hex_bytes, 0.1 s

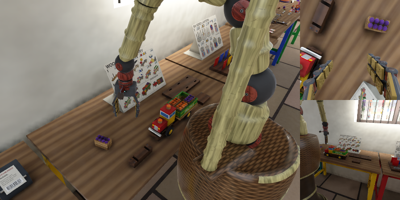R -85 719 806, 1 100 1, -99 0 14, 86. Base. Camera 871, 3 62 79, 100 -4 0

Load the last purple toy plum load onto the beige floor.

8FC8D583C7F68058B558F800800800
